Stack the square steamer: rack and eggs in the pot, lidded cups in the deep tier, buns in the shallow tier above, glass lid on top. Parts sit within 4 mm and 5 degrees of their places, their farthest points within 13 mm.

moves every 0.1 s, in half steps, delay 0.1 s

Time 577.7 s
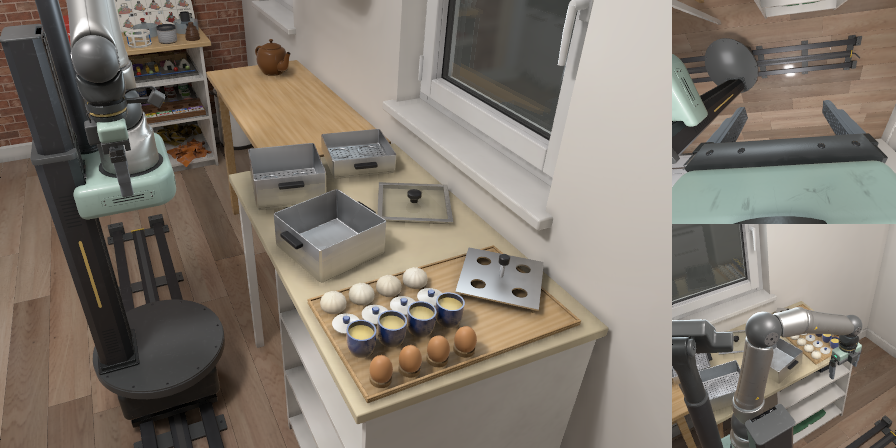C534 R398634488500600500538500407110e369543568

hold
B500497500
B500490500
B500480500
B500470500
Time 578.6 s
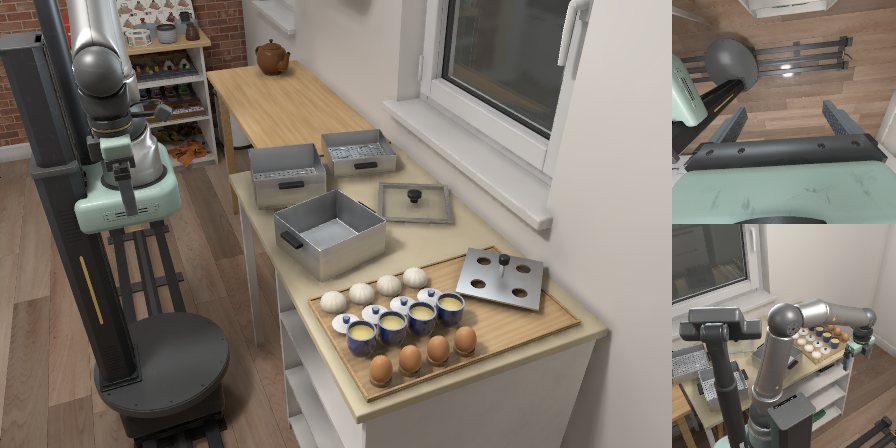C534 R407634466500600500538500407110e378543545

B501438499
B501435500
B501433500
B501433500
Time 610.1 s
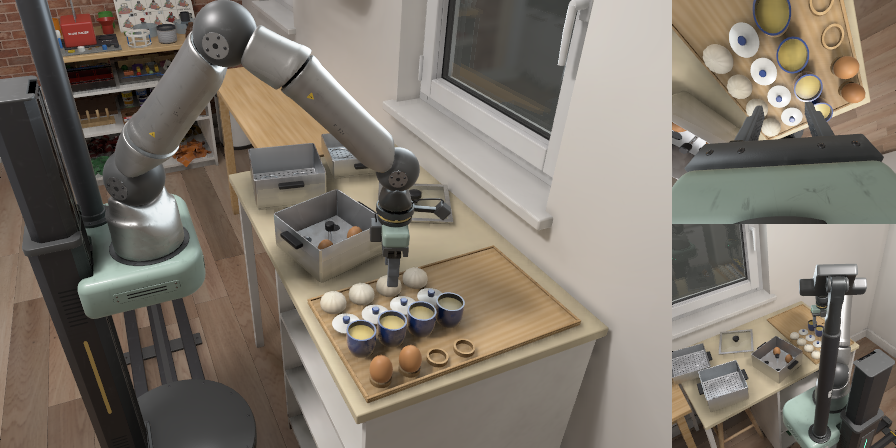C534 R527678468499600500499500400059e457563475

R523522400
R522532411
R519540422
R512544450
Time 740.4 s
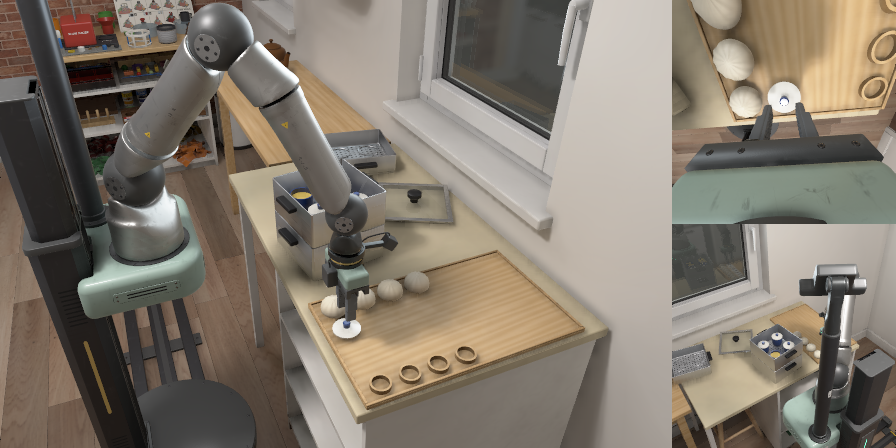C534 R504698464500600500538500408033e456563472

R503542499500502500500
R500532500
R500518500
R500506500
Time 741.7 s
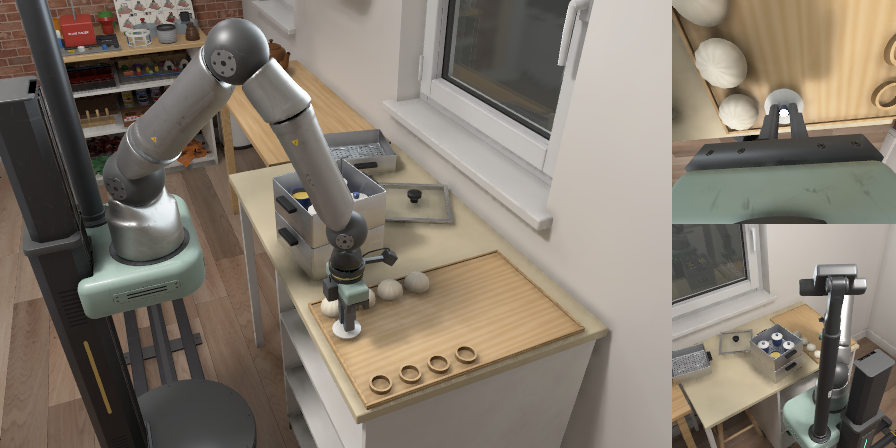C534 R504705464500600500538500407015e460566471

R497422505
R497404510
R493396519
R489396530
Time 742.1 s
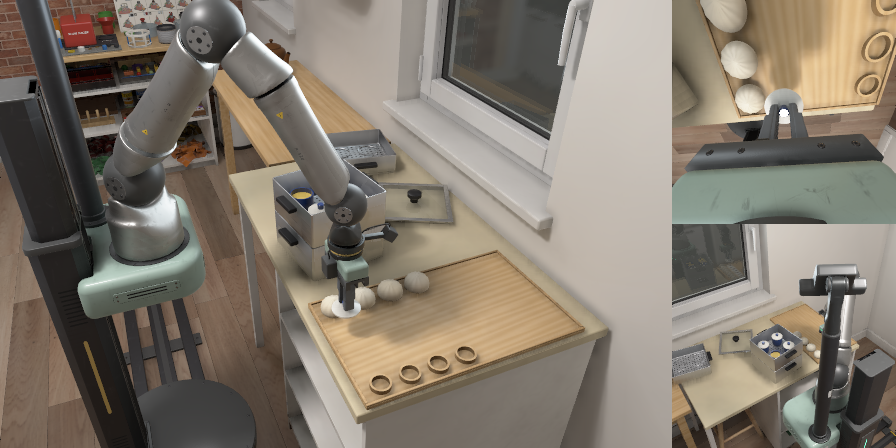C534 R504687466500600500537500407015e446555476

R487404545
R482414558
R478426572
R474438583
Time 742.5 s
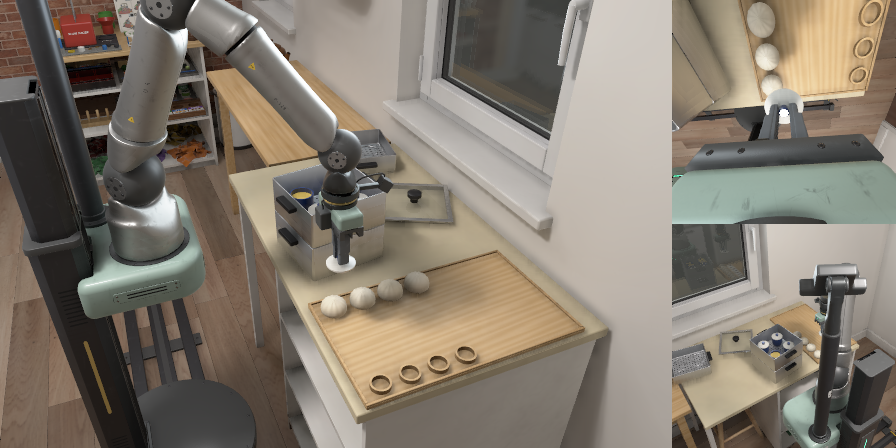C534 R501668475500600500537500407015e434548484

R471454593
R470468597
R468480600
R467486602
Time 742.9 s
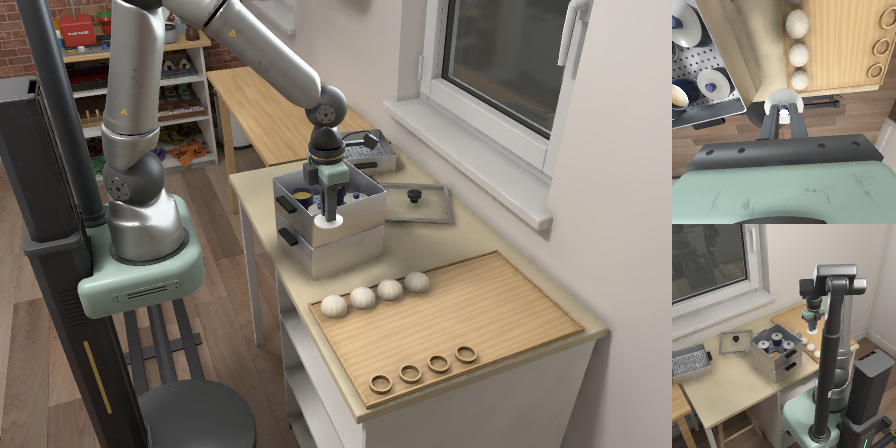C534 R493657498500600499537499407015e420543494

R466490604
R466492604
R467492602
R468494600
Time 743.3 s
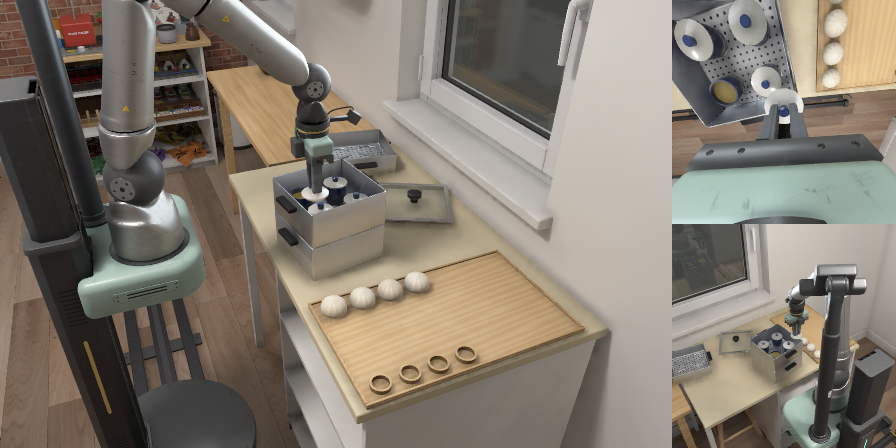C534 R485655521500600499537499407015e416542499

R470504597
R473514589
R480524566
R487530538
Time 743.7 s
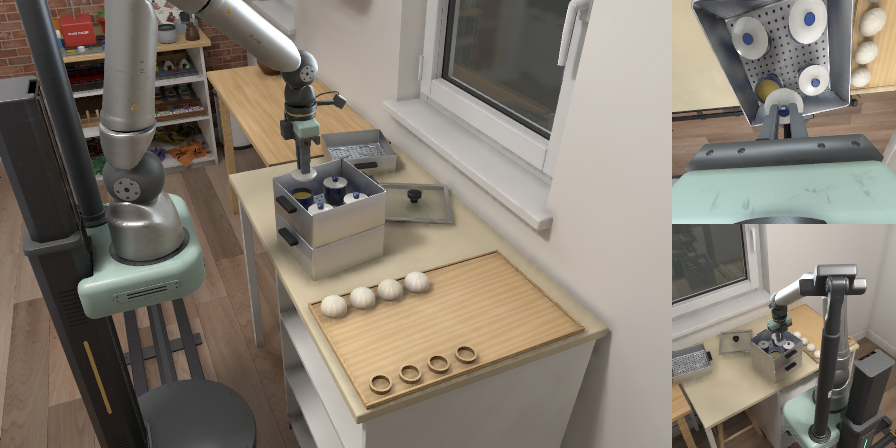C534 R479656541500600499537499407015e419543502

R494520517
hold
hold
R501500498
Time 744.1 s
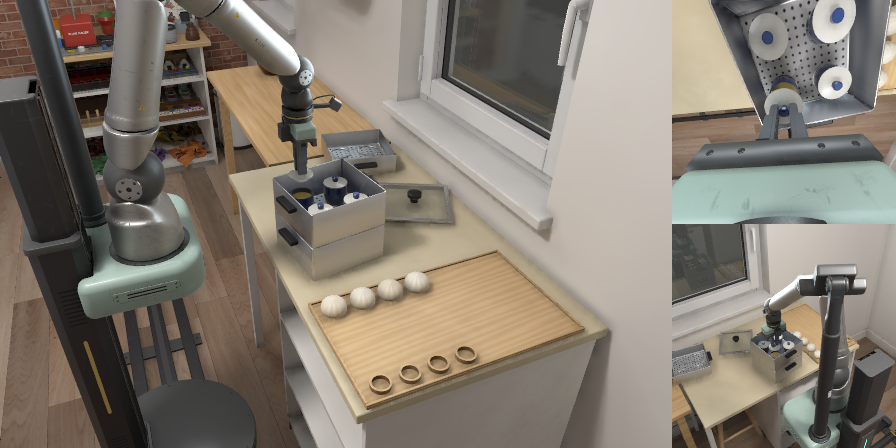C534 R478660545500600500537500407015e422543503

hold
hold
R500518500
R500538500e535508497
R502546501
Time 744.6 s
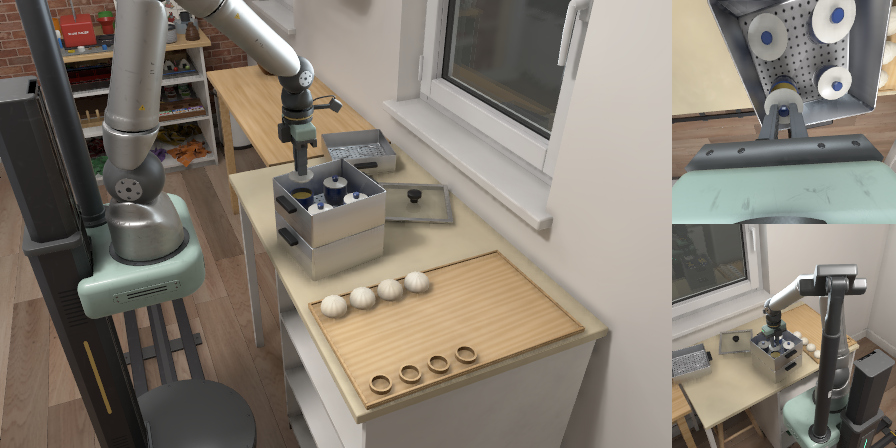C534 R478663544500600500537500407015e425544503

R501542498
R500534500
R498524499
R500512500
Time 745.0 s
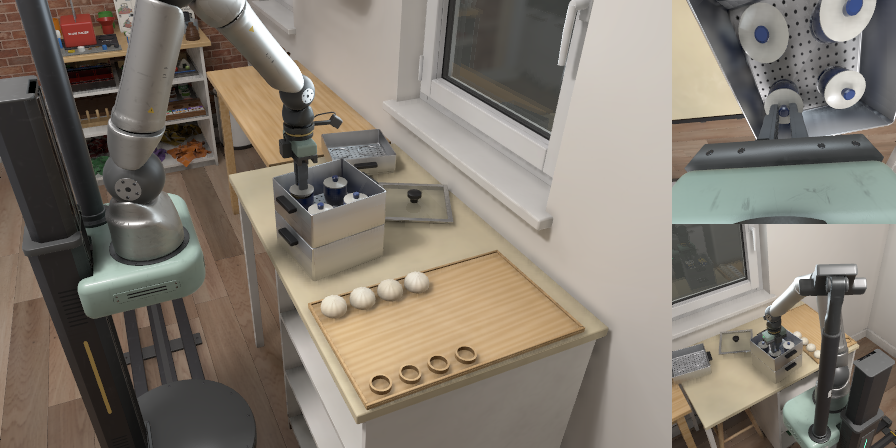C534 R478671544500600500538500407015e432546504

hold
hold
R500500500500500500517
hold
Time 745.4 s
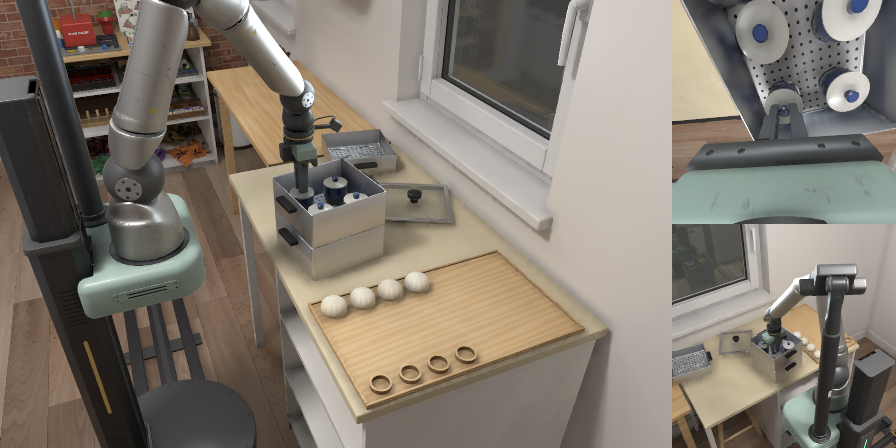C534 R478672544500600500537500407016e432547504

hold
hold
R500486500
R501462503
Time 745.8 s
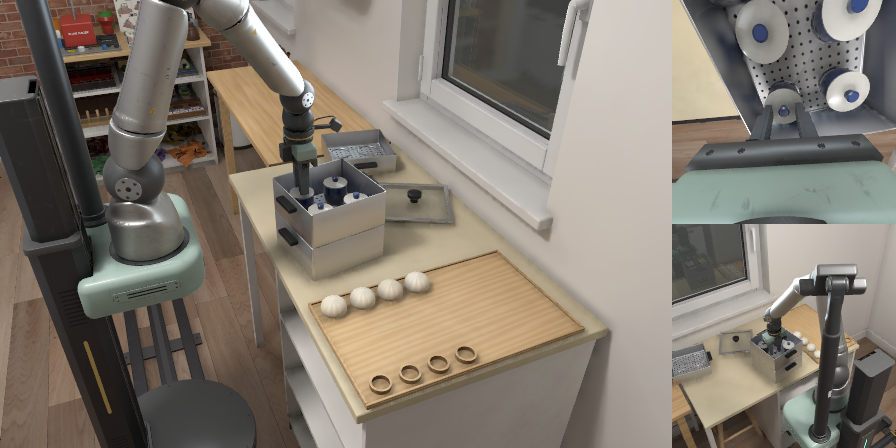C534 R478671544500600500538500407032e431546504

R503444521500498500500
R505442552502492501500
R509456576503482499500
R512482589503472499500
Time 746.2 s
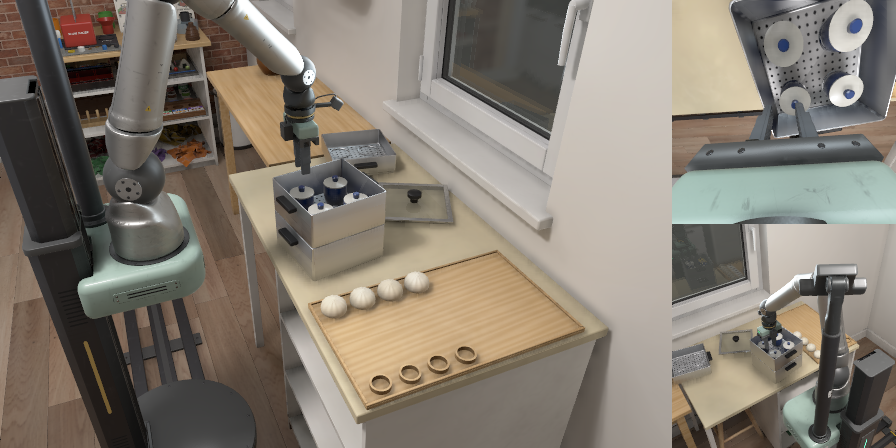C534 R479659554500600501544501410032e427545505

R513500596503466499500
R511512595504464497500
R510516592504464497500
R510520592505466498500
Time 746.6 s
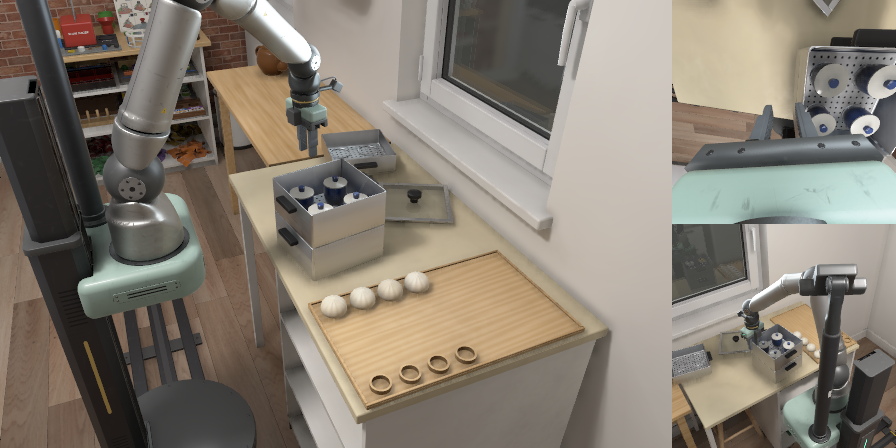C534 R481661575501600503566502425032e439551512

R511524590505466498500
R511522590505464498500
R511522590504464497500
R511522590504466496500
